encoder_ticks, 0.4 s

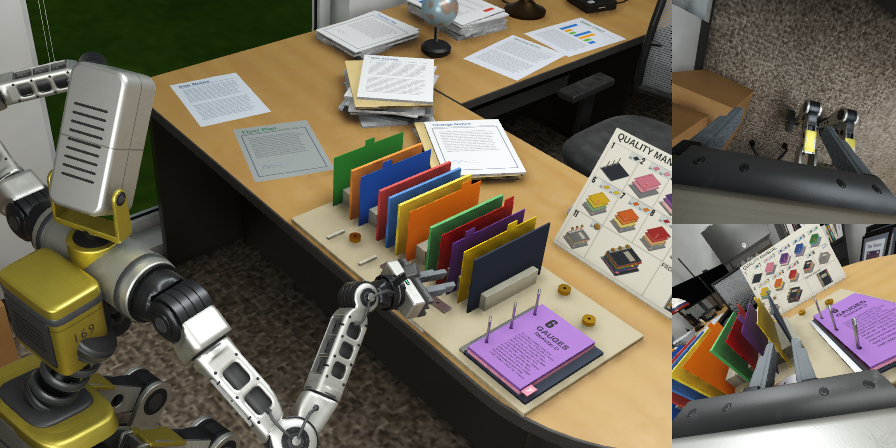R joints -1 55 20 121 21 -55 52, 503 -479 866, 93 -31 -21, -36 -90 -25, 22. L joints -3 115 29 117 -56 99 -143, 309 331 919, 0 0 -100, 0 -100 0, 110. Torso joints 182. Base. Camera -665 -1153 1972, 62 51 -59, 65 -76 2
2031,2668,2277,3422,2284,1427,2639,22,2018,3358,2377,3378,1416,3178,419,110,182,0,0,2048

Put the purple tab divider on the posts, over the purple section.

2063,2629,2175,3396,2126,1579,2578,22,2018,3358,2377,3378,1416,3178,419,110,182,0,0,2048
